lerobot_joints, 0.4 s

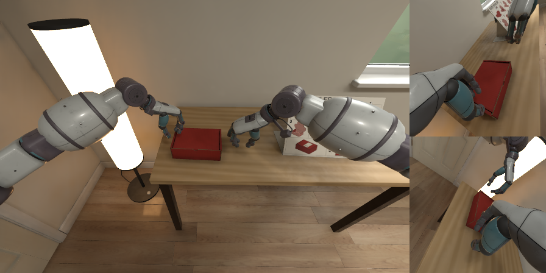R joints 86 54 -62 112 79 -64 -27, 684 -160 933, 16 -11 -98, 27 96 -6, 25, tips 21 35 153, 30 81 154, 6 81 154. L joints 84 46 -56 101 73 -67 2, 754 144 934, -7 -3 -100, -71 71 3, 31, tips 21 -32 153, 30 -83 154, 5 -83 154. Torso joints 448. Base. Head 0 43. Camera 215 1 1410, 73 0 -68, 0 -100 0
{"right_j1.pos": 85.7, "right_j2.pos": 54.0, "right_j3.pos": -62.4, "right_j4.pos": 111.8, "right_j5.pos": 79.3, "right_j6.pos": -63.5, "right_j7.pos": -26.8, "right_grip.pos": 21, "right_thumb_x.pos": 21.5, "right_thumb_y.pos": 35.2, "right_thumb_z.pos": 153.4, "right_index_x.pos": 29.8, "right_index_y.pos": 81.1, "right_index_z.pos": 154.2, "right_middle_x.pos": 5.9, "right_middle_y.pos": 81.1, "right_middle_z.pos": 154.2, "left_j1.pos": 83.8, "left_j2.pos": 46.1, "left_j3.pos": -56.5, "left_j4.pos": 101.0, "left_j5.pos": 72.6, "left_j6.pos": -66.9, "left_j7.pos": 2.3, "left_grip.pos": 26, "left_thumb_x.pos": 20.9, "left_thumb_y.pos": -32.3, "left_thumb_z.pos": 152.7, "left_index_x.pos": 30.1, "left_index_y.pos": -83.1, "left_index_z.pos": 154.1, "left_middle_x.pos": 5.5, "left_middle_y.pos": -83.4, "left_middle_z.pos": 154.3, "t1.pos": 448.4, "forward.pos": 0.0, "left.pos": 0.0, "turn_left.pos": 0.0, "pan.pos": 0.0, "tilt.pos": 43.0}

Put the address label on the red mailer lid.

{"right_j1.pos": 85.7, "right_j2.pos": 54.1, "right_j3.pos": -62.4, "right_j4.pos": 111.7, "right_j5.pos": 79.4, "right_j6.pos": -63.5, "right_j7.pos": -27.0, "right_grip.pos": 22, "right_thumb_x.pos": 21.4, "right_thumb_y.pos": 34.7, "right_thumb_z.pos": 153.2, "right_index_x.pos": 29.8, "right_index_y.pos": 81.2, "right_index_z.pos": 154.2, "right_middle_x.pos": 5.9, "right_middle_y.pos": 81.2, "right_middle_z.pos": 154.2, "left_j1.pos": 83.8, "left_j2.pos": 46.0, "left_j3.pos": -56.5, "left_j4.pos": 101.0, "left_j5.pos": 72.5, "left_j6.pos": -67.0, "left_j7.pos": 2.4, "left_grip.pos": 26, "left_thumb_x.pos": 21.1, "left_thumb_y.pos": -32.3, "left_thumb_z.pos": 152.7, "left_index_x.pos": 30.1, "left_index_y.pos": -83.2, "left_index_z.pos": 154.1, "left_middle_x.pos": 5.5, "left_middle_y.pos": -83.4, "left_middle_z.pos": 154.2, "t1.pos": 448.4, "forward.pos": -4.9, "left.pos": -50.7, "turn_left.pos": 0.0, "pan.pos": 0.0, "tilt.pos": 43.1}
